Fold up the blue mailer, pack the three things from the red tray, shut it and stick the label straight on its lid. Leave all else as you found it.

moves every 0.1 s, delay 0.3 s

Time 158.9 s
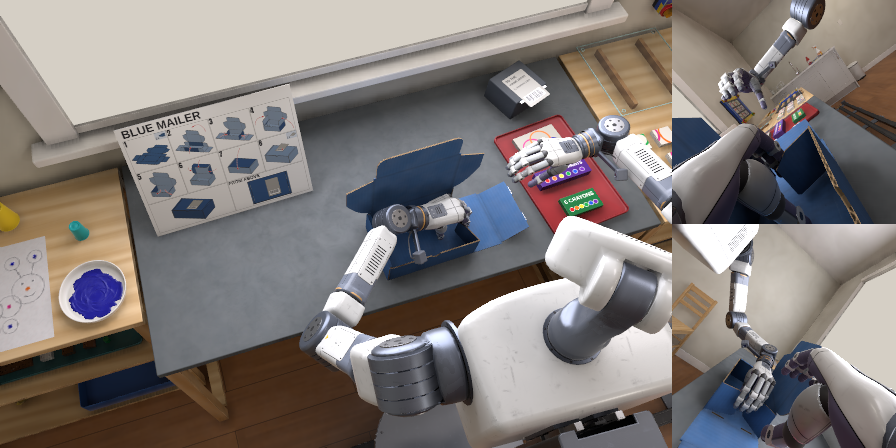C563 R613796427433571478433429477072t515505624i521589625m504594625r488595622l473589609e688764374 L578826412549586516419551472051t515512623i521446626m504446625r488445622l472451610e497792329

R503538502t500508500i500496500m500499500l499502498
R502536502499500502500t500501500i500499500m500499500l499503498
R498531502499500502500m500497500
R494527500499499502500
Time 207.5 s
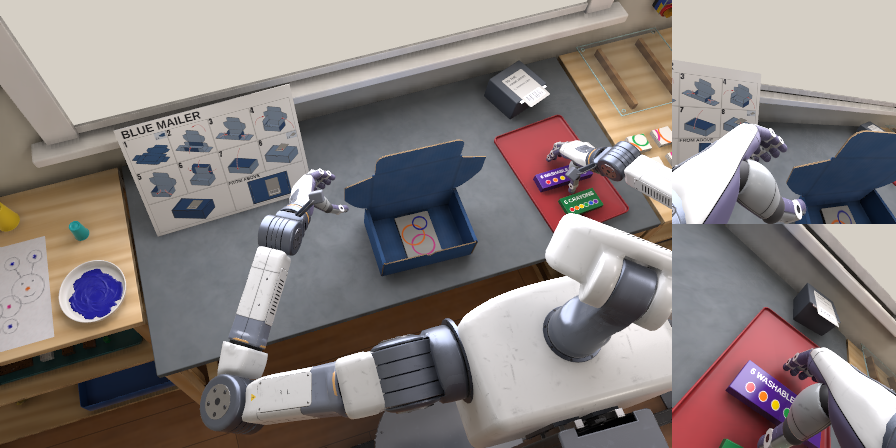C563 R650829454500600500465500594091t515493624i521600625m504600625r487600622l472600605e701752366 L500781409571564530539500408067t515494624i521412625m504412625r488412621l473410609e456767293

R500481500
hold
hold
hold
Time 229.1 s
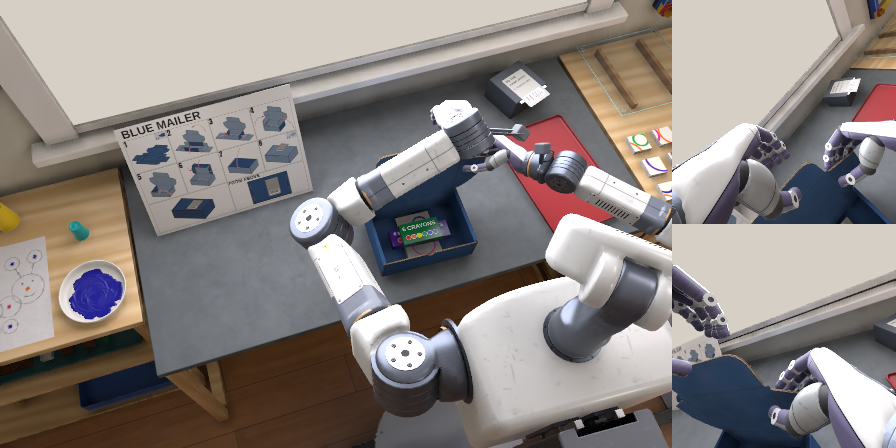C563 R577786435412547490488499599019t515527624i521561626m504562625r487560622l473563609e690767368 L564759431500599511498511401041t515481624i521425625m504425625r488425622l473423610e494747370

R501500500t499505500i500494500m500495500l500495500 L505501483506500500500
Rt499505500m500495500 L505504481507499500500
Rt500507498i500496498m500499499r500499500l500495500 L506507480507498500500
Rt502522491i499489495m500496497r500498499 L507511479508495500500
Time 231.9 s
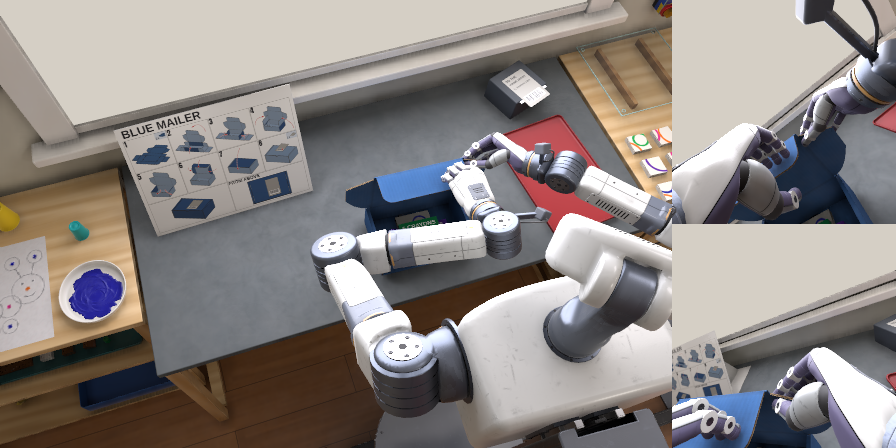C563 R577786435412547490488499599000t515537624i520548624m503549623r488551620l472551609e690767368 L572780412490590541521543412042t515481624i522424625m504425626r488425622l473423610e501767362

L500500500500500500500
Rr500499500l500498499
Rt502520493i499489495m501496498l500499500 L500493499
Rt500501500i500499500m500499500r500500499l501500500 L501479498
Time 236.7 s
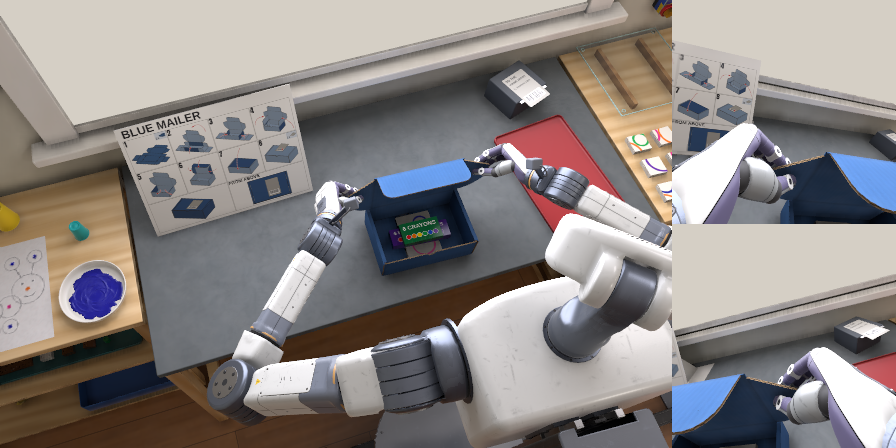C563 R584793433423564510510496599000t515542624i521554625m505556625r487557622l473553609e689775360 L512793415563563545555504417000t515463625i521451625m504449625r487447622l472451610e457769299

R495500488500519501500 L511502492500479499500
R493500488499519501500 L512502492500480499500
R491500488499518501500 L514502493500481499500e543528503
R489500488500518501500i498484493m501492496r501495498 L516502494500482499500e543524507
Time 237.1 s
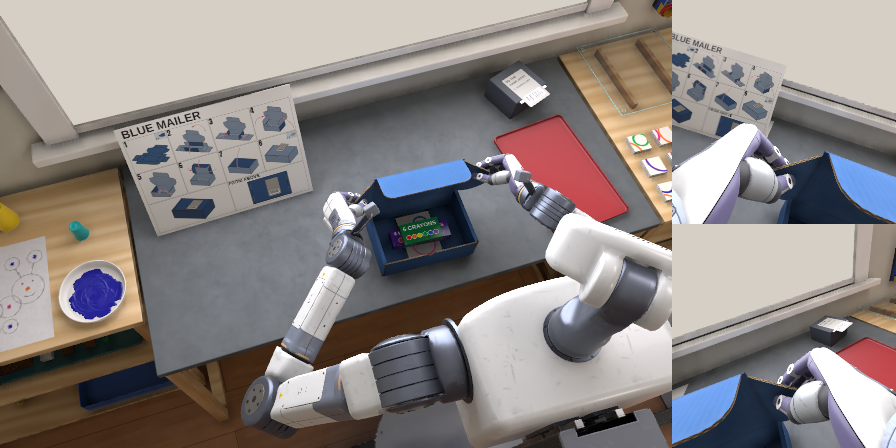C563 R584793429428563530536496593000t515542624i522554625m504555625r487556622l473552609e679786351 L514793412549563561576504435000t514462625i517451625m505450626r487448622l472451609e471784295

R487500489500517501500 L518501496500483499500
R485500490500516502500e459515491 L519501498500484499500
R484500491500515501500 L519501500500485499500
R484500494500511501500t503525488i500481491m500494497r500499500 L518501502500489499500i501515493m500506497
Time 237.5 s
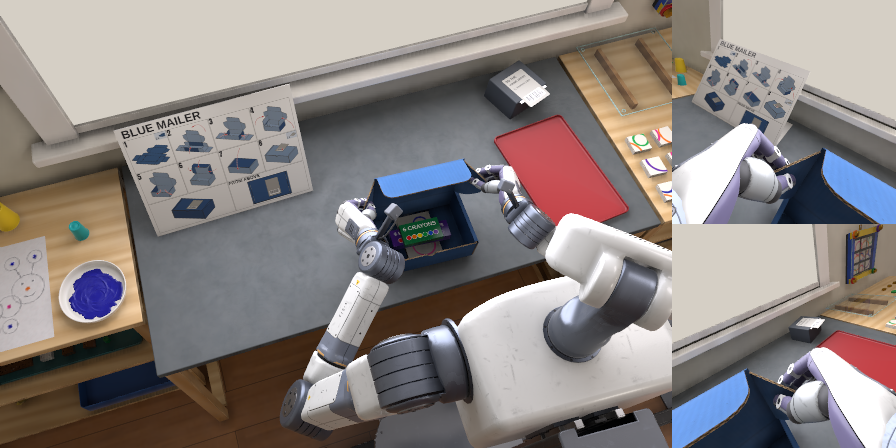C563 R582793425438562547558497581000t515543624i521555625m504555624r488554621l473552609e665796344 L518793409532562572590503457000t514462625i518450625m505450625r488451621l472451609e487795295

R485500495499507501500 L517501504500493499500
R488500497t501525488i500482492 L514501504500497499500
R491501498 Lt500471487i498516493
Rt500522489
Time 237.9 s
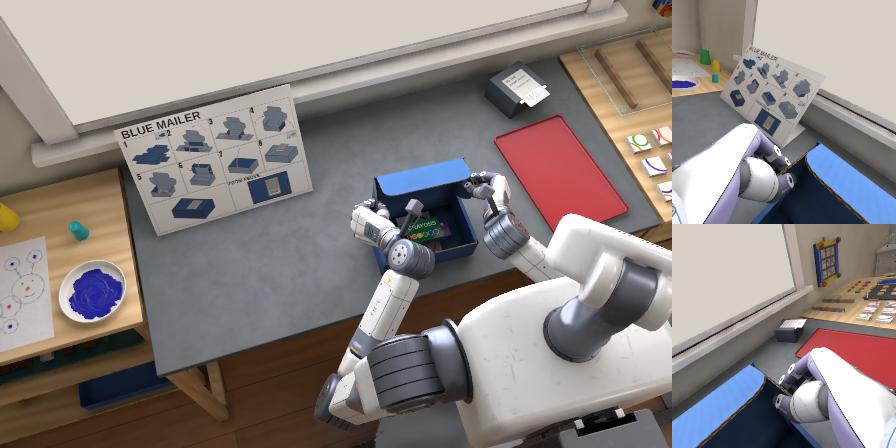C563 R577793423447561559573497568000t516543624i519557626m505554624r488551620l473552609e650801340 L522793409517562577597503476000t517462625i520448626m505451625r488452620l472451609e503801299

L508501502t497471486i496515493m500505498
hold
Rt499521490r500499500
Ri502478491 Lt497475488i498522490m501509496
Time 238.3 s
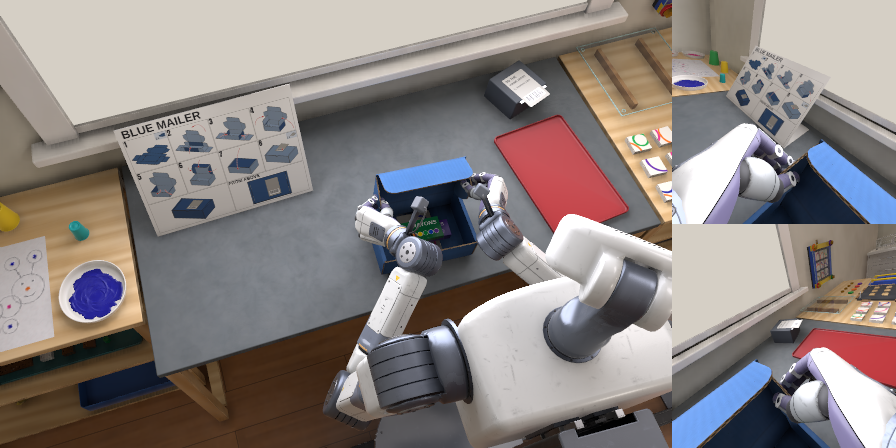C563 R577793423450562560575497566000t517544623i518560626m504556625r488551620l473552609e646802340 L524793410514562577598503480000t521462625i527448626m504452625r488452620l472451609e508802301

hold
R493501498500498501500t498521490i499479492e500499503 L508501502500504499500i500521492m501510495
R490500496500500501500t493522490i493481493r500499500e497498506 L515500504500506499500
R490500495501500501500e498499505 L518501503501506499500
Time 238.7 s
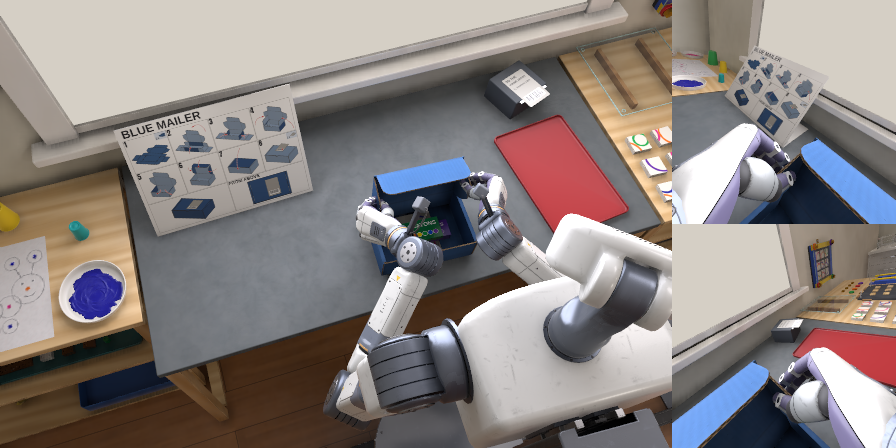C563 R576793423449562560575498566000t519544623i524559626m504555624r488551620l473552609e646802340 L524793410514562577598503480000t517459624i521444627m503448627r488452620l472451609e508802301

R492502493502499501500t495520491i498478492 L515504499503505499500t498477489i503526488m503512494
R495505489505497502500 L513507493506505499500t497478490i504525490
R496508485509495503500 L512510489509505500500t502476488i503524491
R497513482511494504500i500476491m501488495 L512512486512506501500e487496469
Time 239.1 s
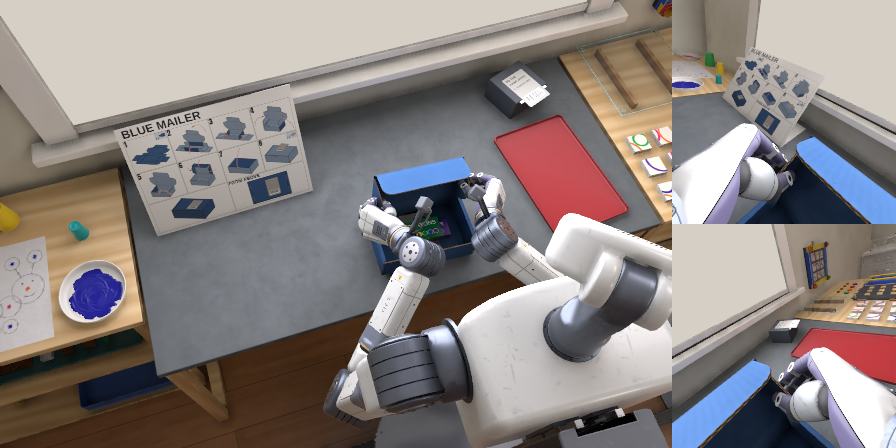C563 R576793422452561562577497563000t518545623i522562627m504557625r488550621l473552609e645802341 L526793410515561578597505478000t516457623i515442627m502446627r488452620l472451609e508802302

R497515481512493504500 L512515485513507501500
R498518482512493504500t497518491i502473489 L510517485513507501500
R500520483512493503500t497518491i503470487 L509520486513507502500
R501522484511494503500i504471488 L507521487512507502500
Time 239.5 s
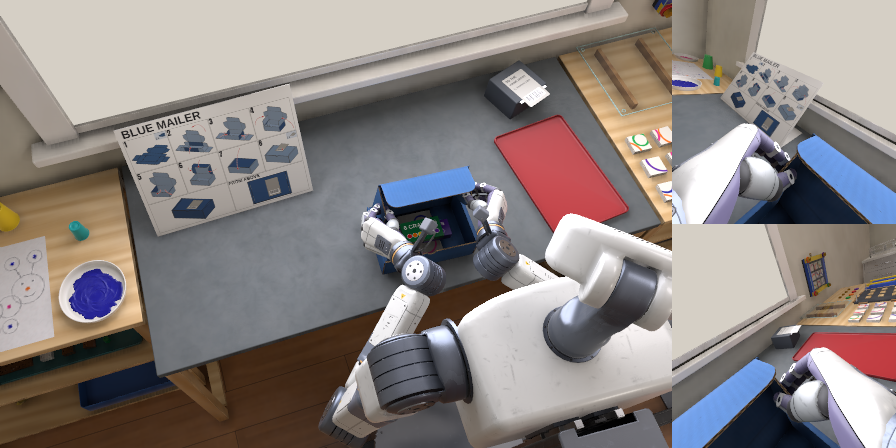C563 R577796417449551569577490563000t516545623i517562627m504559626r488550621l473552609e651802336 L527796405514552584597511477000t520457623i520441628m506445628r488452620l472451609e506802293

R501522486510494503500t497517492i504475490e522494493 L506522488511507502500
R501520489510494503500 L504522490510507502500
R502519492509494502500 L503521492508506502500
R502516494507495501500t496518492i502472488r500499499 L501518495506505502500
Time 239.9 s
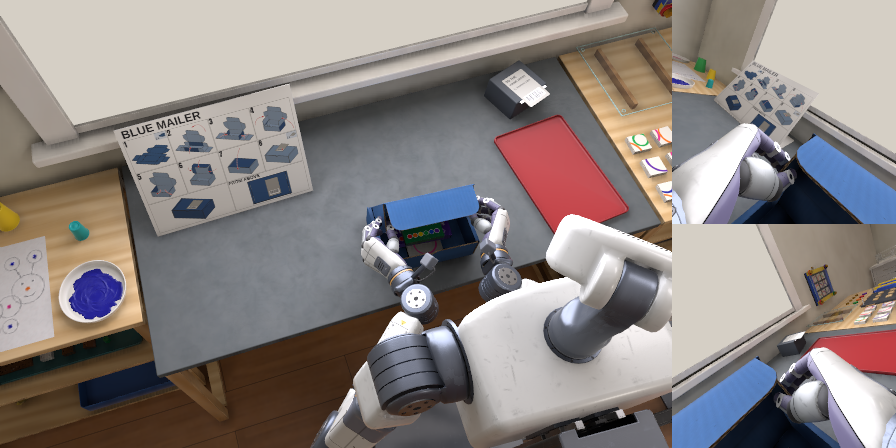C563 R579802412445536575575480564000t516545623i519562627m504558626r488550621l473552609e661800328 L528802399516536592595520476000t519457623i521441628m506444628r488452620l472451609e502799281

R503513497504496501500 L498513497503504501500
R503509498i502474489r500499500 L497510498501503500500
R501506499t493521490i499479491m500492495 L497508499499503500500
Ri499477490m500493496 Li498521491
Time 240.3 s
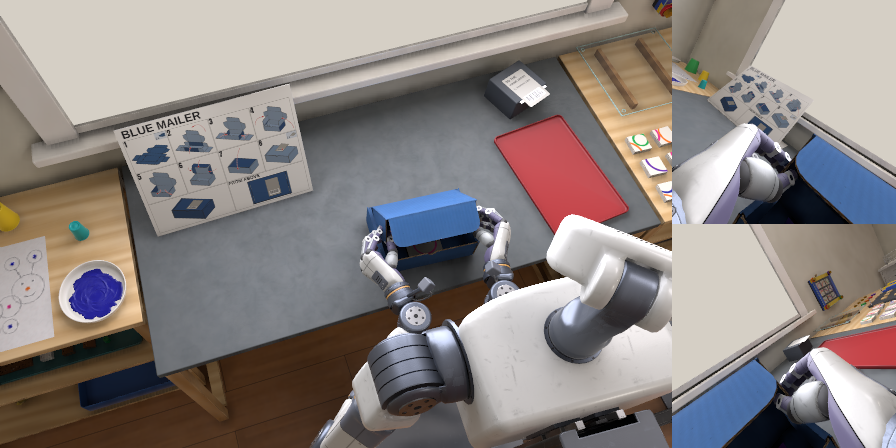C563 R581806409442525577573473563000t516543624i519560626m504556625r488549620l473552609e666799327 L528807396518524595593527475000t520459623i521442628m506446628r488452620l472451609e499797276

Ri500476489
hold
Rt494519491i503479491 Lt497479492i497516494m499508496
R501504500500499499500t494517493i502482493m501494497 L498504499t498493498i498505499m499502499
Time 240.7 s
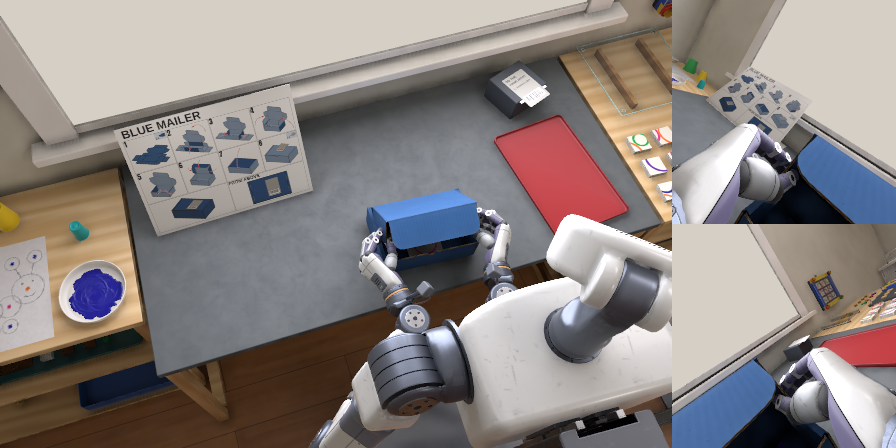C563 R581807409441524577573474563000t516542624i517558626m504555625r488549620l473552609e667798327 L528808396519523596593528475000t522460624i523443627m506447627r488452620l472451609e499797276

R500504500500501499500t494515494i501484494m501495498 Lt499501500i499499500m500498500r500499500l500499500
R500503499500502499500t493515494i500485494m500496498 L498503499t499503500i499497500m501496501r500496500l500496500
R499501499500503500500t493514494i499487495m500498499 Lt498504499i500495499m501494500r500494500l500495500
R499500500500503500500t493513495r500501500 L499501499t495516499i500483498m501481500r500480502l499478500
R499500500500503500500 Lt492532499i499473496m500477499r500469501l499472501
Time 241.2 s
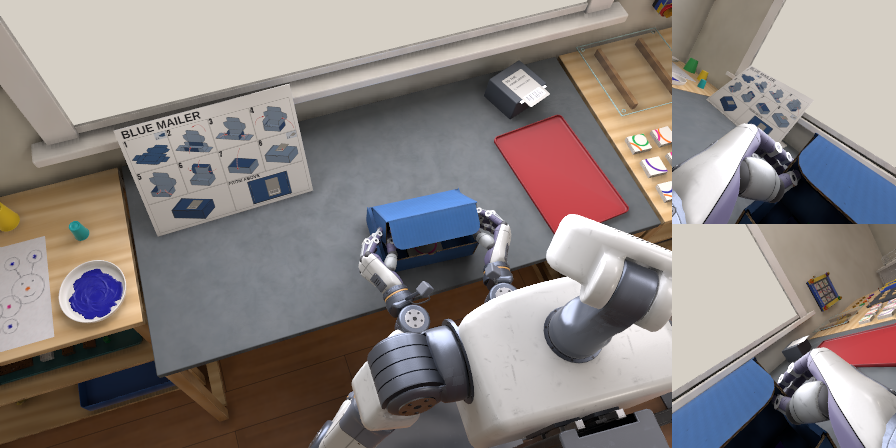C563 R582808409443524578574473562000t518541624i522558626m504554624r488549620l473552609e666799326 L528809396519524595593527475001t524461624i524442628m505448626r488452620l472451609e498797275

R500500499500502499500i499488496 L501499500t493542499i498472499m499467499r500465501l500461497
Rt494512496 L501499500t496531500i498473500m498474500r500472501l501474497
R500501500r500501500 Lt499515500i499484500m498479499r500480500l500480495
Ri500487495 Lt500503500i499490499m499488499r499487499l500491497
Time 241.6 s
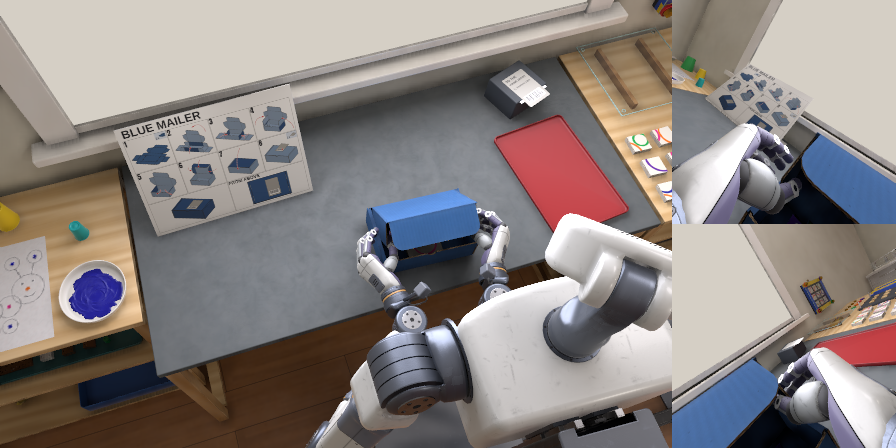C563 R581808409447525581577474558000t517542624i521558626m504553624r488549620l473552609e663800325 L527809395521524595592527473033t519477624i523428626m507431627r488433622l471432610e497796275

Rm500499500 L500499499m499494499l500495498
Rt494511495i500488496 Lt500499500l501498499
Lr500499500
L500500498
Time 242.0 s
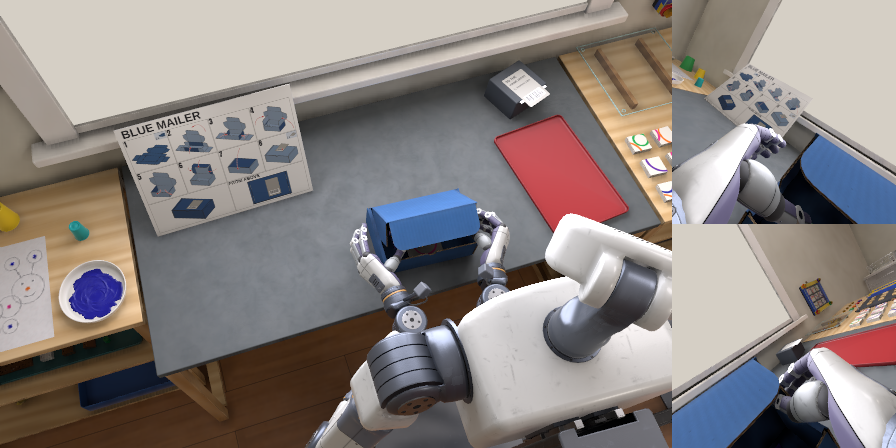C563 R581808409448525582578473557000t517542625i521558626m504553624r488550620l473552609e662800325 L527809395521524595592527473090t515507624i521402626m505402626r488402622l472402606e497796275

L501503486e495496492
L500505474499500500500e492491482
L490503469495500499500e485485476
L478498475491500498500e477480477
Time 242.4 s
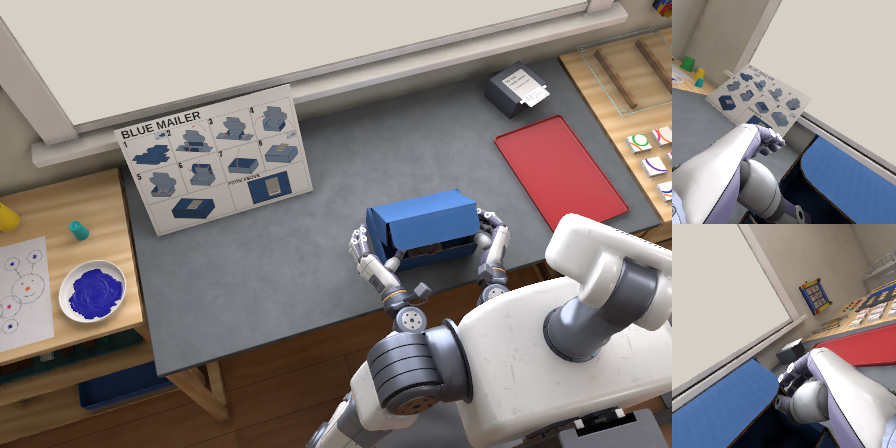C563 R581808409449525582578473557000t517541624i522558626m504553624r488551620l473552609e662800325 L527808395521524595592527473092t515507624i521400625m504400625r487399622l473400605e497796274

L468493485486501498500e467476485
L466490496483504500500
L475488505483508504500
L485488511485511507500
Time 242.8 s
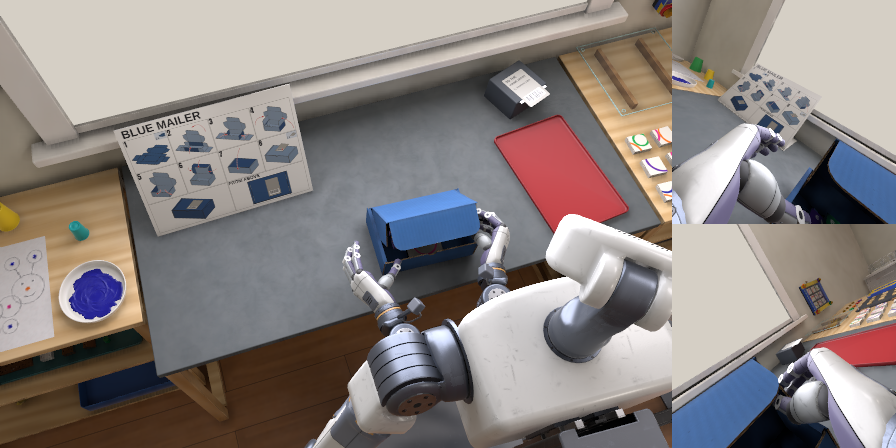C563 R581808409448525582578473557000t517541624i522558626m504553624r488551620l473552609e662800325 L522809384522532592593523470092t515507624i521400625m504400625r487399622l473400605e491791266

L492489514486512509500
L494489515487513509500
L495489515487514510500
L496490515488514510500
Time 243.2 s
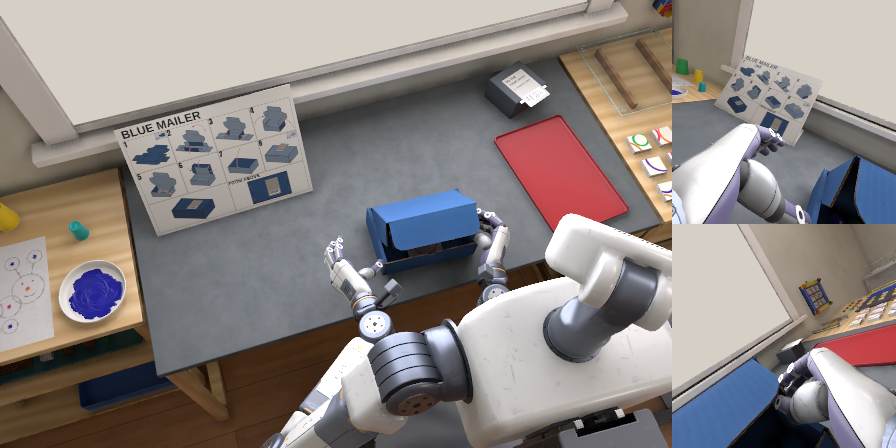C563 R581808409448525582578473557000t517541624i522558626m504553624r488551620l473552609e662800325 L513805385529553580587520455092t515507624i521400625m504400625r487399622l473400605e475781267

L496490515488513510500
L497490515488513509500
L498490515487514509500
L498490516487514510500
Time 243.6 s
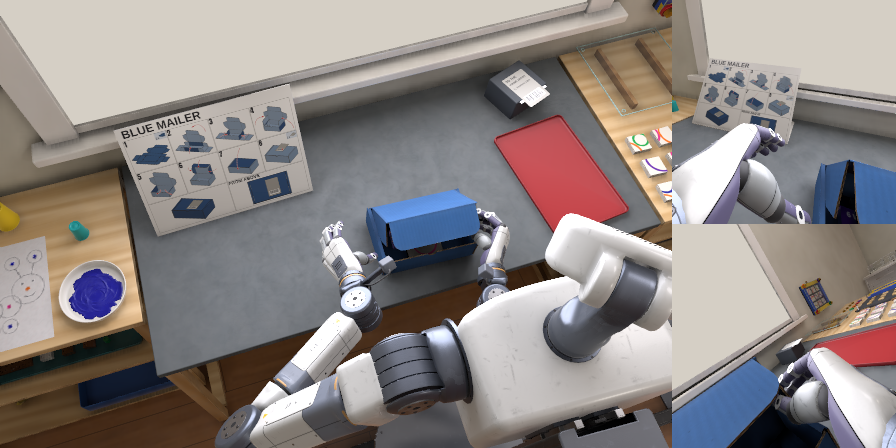C563 R581808409448525582578473557000t517541624i522558626m504553624r488551620l473552609e662800325 L511802391534570563574522436092t515507624i521400625m504400625r487399622l473400605e462773278

L500489515487514510500
L503489513487514510500
L507488512488513509500
L511488511488513509500
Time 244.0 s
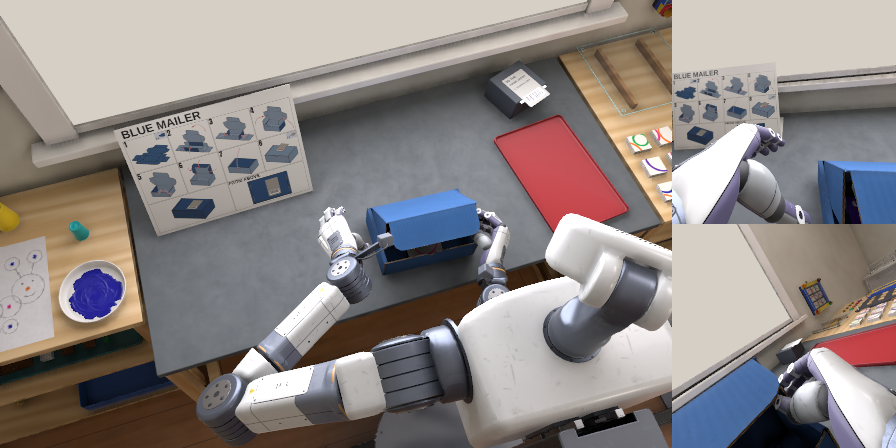C563 R581808409448525582578473557000t517541624i522558626m504553624r488551620l473552609e662800325 L510798396533584543557518420092t515507624i521400625m504400625r487399622l473400605e454765291

L518487509488514510500e503497541
Ri499488495m500501500r500501500 L523485508487514510500
L527484507487514510500
L530483505487514510500
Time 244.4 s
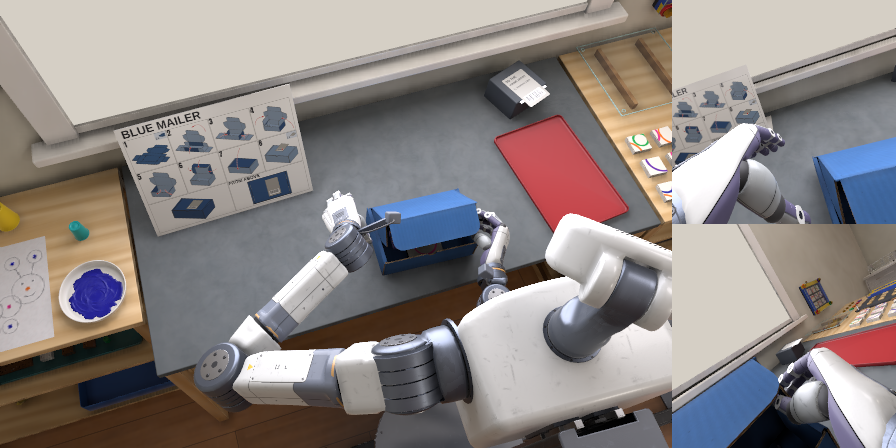C563 R581808409449525582578473557000t517541624i522558626m504553624r488551620l473552609e662800325 L513794400527594521539510408092t515507624i521400625m504400625r487399622l473400605e453761304

Rt494511496m500498500 L531484504488513509500
L534484504488513509500
L541489504490513510500
L549494503493512509500
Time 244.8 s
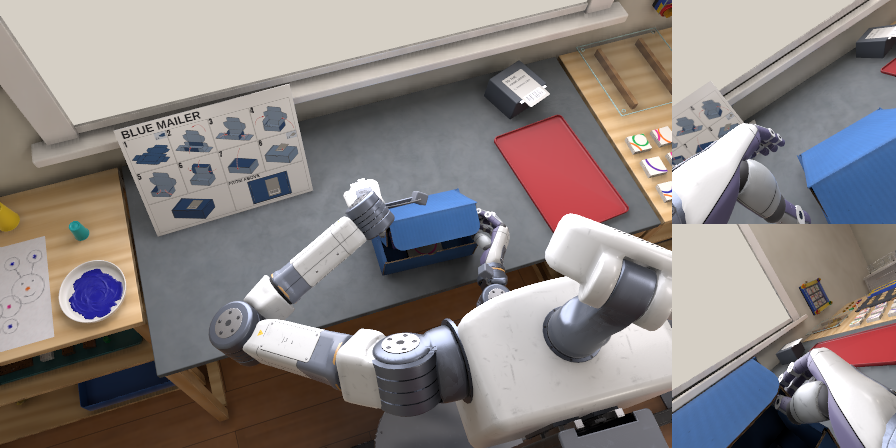C563 R581808409448525582578473557000t517542624i522558626m504554624r488552620l473552609e662800325 L524787402516599500520497402092t515507624i521400625m504400625r487399622l473400605e457761324

L554504500499508506500
L553512498504503503500e536510527
Ri499487496m500499499r500501500 L545516497506501501500
L534513497506500500500
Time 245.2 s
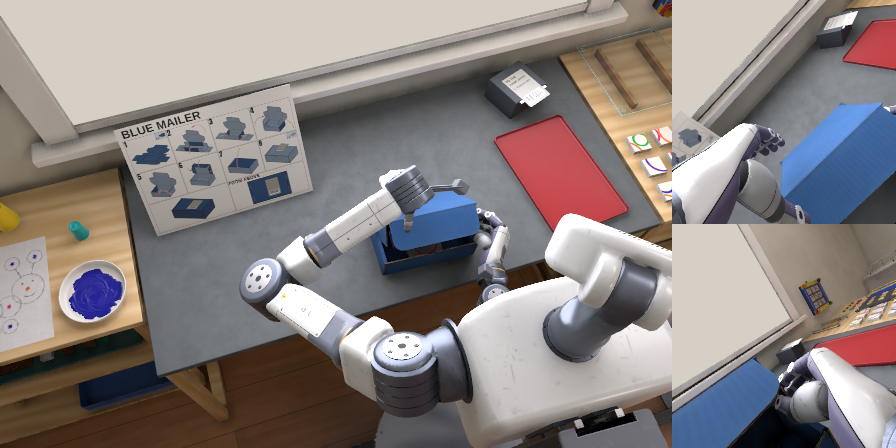C563 R581808409449525582578473557000t516541624i522558626m504553624r488552620l473552609e662800325 L541784402502599486504486401092t515507624i521400625m504400625r487399622l473400605e470761345

L520508498504500499500
hold
hold
hold
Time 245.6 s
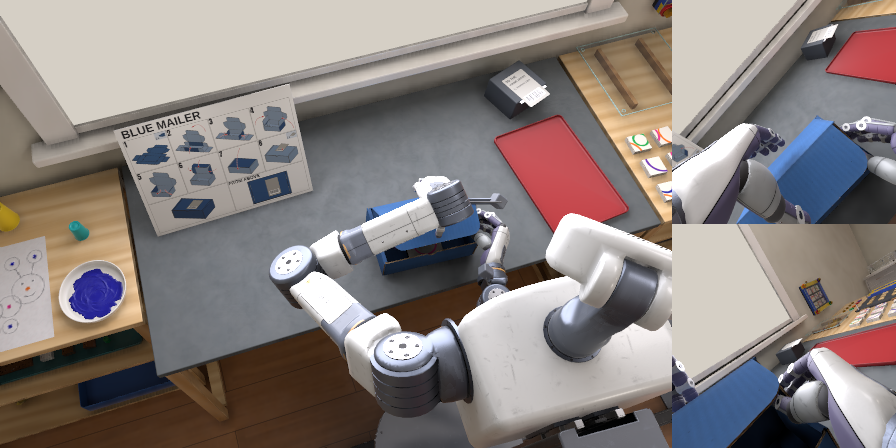C563 R581808409449525582578473557000t516541625i522558626m504553624r488552620l473552609e662800325 L558789402500600493503493400092t515507624i521400625m504400625r487399622l473400605e483765353

hold
R500500500t496509497i499491497 L499507502496500500500
Rt499503499i500497499 L499515504492499500500
R500499500t500499500i500501500m500501500r500501500l500501500 L499519505489499500500
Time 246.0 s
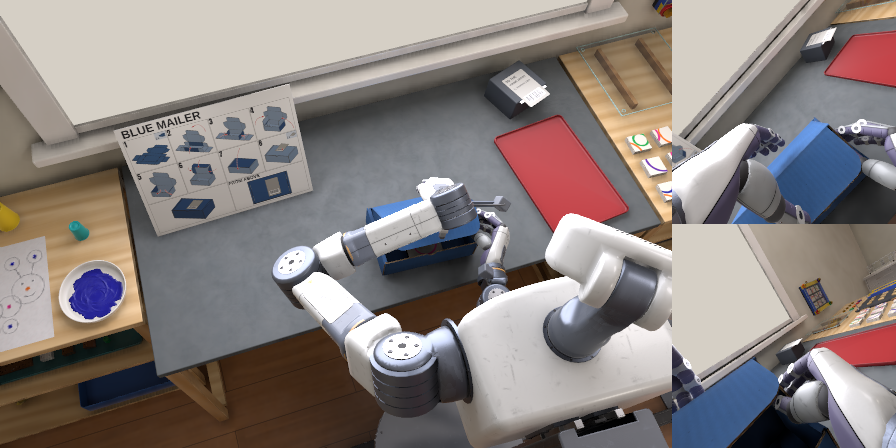C563 R581808409449525582578473557000t516541625i522558626m504553624r488552620l473552609e662800325 L559789401500600494503494400092t515507624i521400625m504400625r487399622l473400605e484766353

Rt500497500i500503500m500504500r500504500l500504500 L499518505490499499500
R500499499t499495500i500505500m500506500r500506500l500506500 L499511503494500499500
Rt498482499i500515499m500517501r500512500l500518500
R500499499t499477499i500519498m500521501r500522501l500524500 L500501499
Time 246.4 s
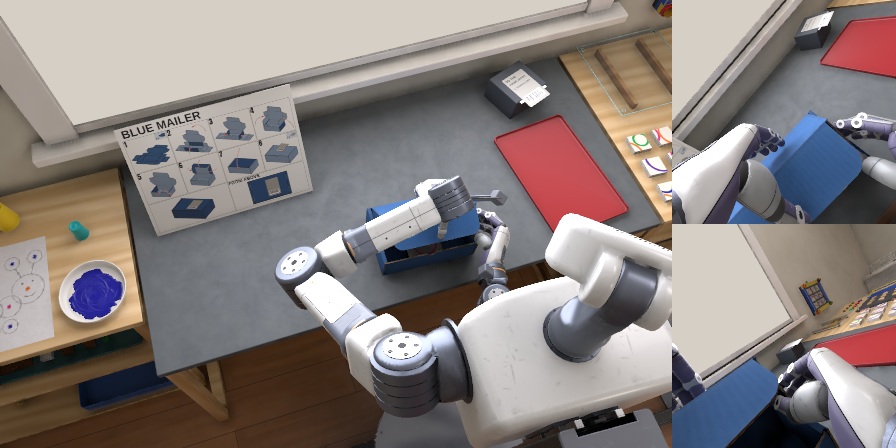C563 R581808409448525582578473557002t517540625i522559627m504554624r488553620l473552609e662800325 L558795403500599483503483402092t515507624i521400625m504400625r487399622l473400605e485767353

Ri499514499m500516501l500520500
R500499500t500490500m500509501l500512500 Li501502501
Rm500503500
R500499499
